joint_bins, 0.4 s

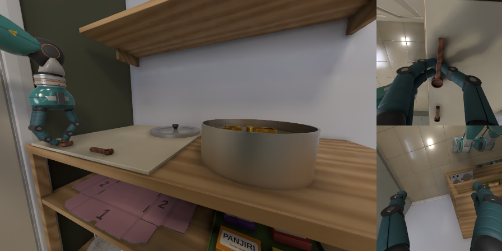R joints 128 128 -57 135 133 -111 -44, 247 -363 221, 0 1 -100, 0 100 1, 126, tips 0 -75 146, 12 74 147, -12 74 147. L joints 106 143 -98 117 -76 72 6, 252 571 27, 0 0 -100, 98 20 0, 7, tips 0 11 145, 12 -13 146, -12 -14 146. Torso joints 360. Base. Head 34 9. Camera 169 52 121, 82 56 -15, 57 -83 0

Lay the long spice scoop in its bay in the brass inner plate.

128 128 129 128 128 127 129 255 128 128 128 128 128 128 128 128 128 130 119 161 146 136 149 166 0 128 128 128 128 128 128 128 128 128 127 128 128 128 128 128
